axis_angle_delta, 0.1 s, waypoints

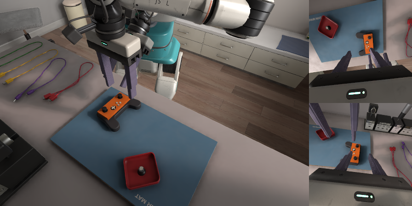R 365 5 840, 69 -27 -67, -36 -93 0, 65. L 438 58 885, 0 0 -100, -36 -93 0, 75. Base. Camera 774 236 1246, -63 -15 -76, -24 97 1

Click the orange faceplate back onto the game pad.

right position: 0.0 -0.2 0.0; rotation: 0.53 0.13 -0.84 0.5
left position: 0.1 0.1 0.1; rotation: 0.81 0.26 -0.52 0.3
base: 0.0 0.0 0.0
